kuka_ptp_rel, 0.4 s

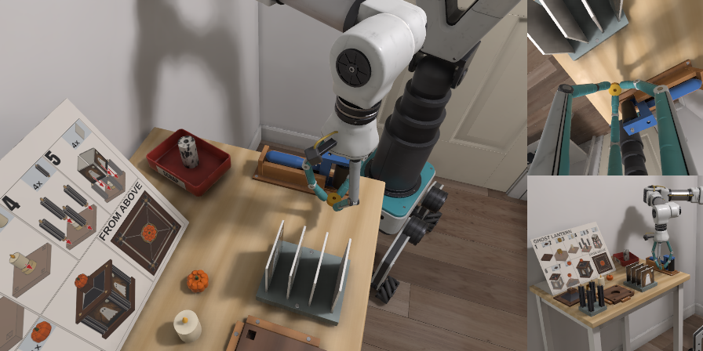R joints 102 23 -94 110 93 -87 -144, 549 22 61, 0 0 -100, -63 -78 0, 20, tips 0 -16 199, 14 8 199, -14 8 199. Torso joints 253. Base. Camera 934 174 598, -49 -41 -77, -64 77 0

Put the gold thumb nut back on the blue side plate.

PTP_REL {A1 3.26, A2 0.59, A3 3.66, A4 3.19, A5 4.42, A6 -2.91, A7 -9.61}
GRIP(5.1)
